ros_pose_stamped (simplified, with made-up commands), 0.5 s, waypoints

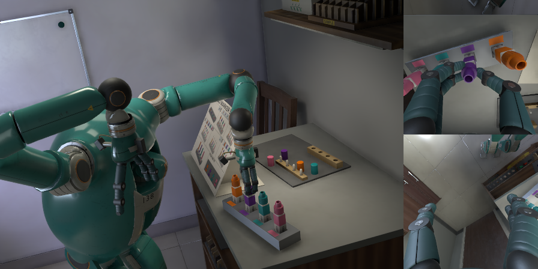R 307 -314 346, 0 0 -100, 0 100 0, 126, tips 0 -75 146, 12 74 147, -12 74 147. L 422 120 116, 0 -1 -100, -54 84 0, 17, tips 0 17 144, 12 -18 146, -12 -17 146. Base. Camera 861 -1082 832, -40 84 -37, 92 37 -14
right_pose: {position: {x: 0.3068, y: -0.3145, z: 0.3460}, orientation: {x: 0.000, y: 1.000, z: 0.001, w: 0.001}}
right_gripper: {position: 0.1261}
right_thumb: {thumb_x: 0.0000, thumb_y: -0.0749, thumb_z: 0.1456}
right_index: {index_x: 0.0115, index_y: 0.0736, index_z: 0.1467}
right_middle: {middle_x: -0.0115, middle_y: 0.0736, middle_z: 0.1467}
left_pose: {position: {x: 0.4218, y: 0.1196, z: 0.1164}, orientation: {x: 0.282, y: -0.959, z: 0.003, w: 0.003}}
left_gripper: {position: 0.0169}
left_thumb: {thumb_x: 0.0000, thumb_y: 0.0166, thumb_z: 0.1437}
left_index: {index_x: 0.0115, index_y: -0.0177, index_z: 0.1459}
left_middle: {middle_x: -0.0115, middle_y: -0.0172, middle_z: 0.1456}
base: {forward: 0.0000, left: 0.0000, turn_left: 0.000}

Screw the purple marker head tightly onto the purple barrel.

left_pose: {position: {x: 0.4213, y: 0.1192, z: 0.1170}, orientation: {x: 0.418, y: -0.908, z: 0.000, w: 0.004}}
left_gripper: {position: 0.0295}
left_thumb: {thumb_x: 0.0000, thumb_y: 0.0240, thumb_z: 0.1442}
left_index: {index_x: 0.0115, index_y: -0.0250, index_z: 0.1463}
left_middle: {middle_x: -0.0115, middle_y: -0.0244, middle_z: 0.1460}
base: {forward: -0.0001, left: 0.0001, turn_left: 0.000}
